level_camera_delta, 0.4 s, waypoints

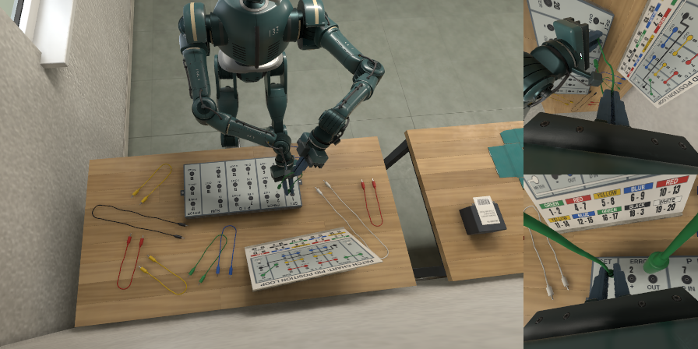R 154 1139 344, 19 77 -61, -95 -1 -31, 12. L 156 925 350, -36 84 -40, 27 -32 -91, 3. Base. Camera 1243, 4 94 34, 100 -4 0

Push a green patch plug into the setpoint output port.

R522523506501500500488 L515531504500500500502 B500500500
